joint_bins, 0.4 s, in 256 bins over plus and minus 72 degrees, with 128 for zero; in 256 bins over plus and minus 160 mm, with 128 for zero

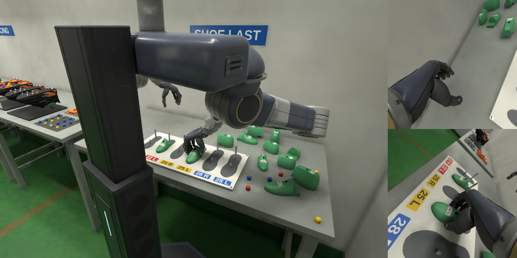R joints 21 69 -109 107 73 -43 -17, 270 76 34, 1 1 -100, -24 97 0, 41, tips 15 18 124, 21 74 125, 3 73 125, -13 69 121, -28 70 109. L joints 96 73 -84 107 83 -64 -12, 423 378 157, 0 0 -100, -94 34 0, 64, tips 15 -8 124, 21 -87 126, 4 -86 125, -12 -87 122, -28 -89 109. Torso joints 592. Base. Camera -311 -438 545, 67 59 -45, 66 -75 0

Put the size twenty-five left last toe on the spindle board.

128 131 129 130 130 127 130 131 128 111 131 128 139 130 128 136 130 127 133 128 128 132 128 128 128 128 128 128 128 128 170 128 128 128 128 128 128 128 128 128 128 128 128 128 128 128 128 128 128 128
